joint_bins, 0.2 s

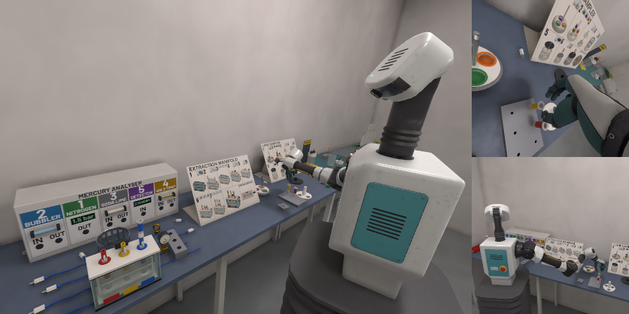R joints 12 57 65 21 -68 46, 365 -742 119, -16 -7 -98, 45 -89 -1, 31, tips 15 24 124, 23 70 126, 6 71 125, -10 40 66, -21 40 59. Torso joints 441. Base. Camera 79 553 685, 45 -83 -33, -87 -49 7

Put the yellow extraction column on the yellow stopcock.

129 127 127 127 128 128 84 128 128 128 128 128 128 128 128 128 128 128 128 128 128 128 128 128 128 128
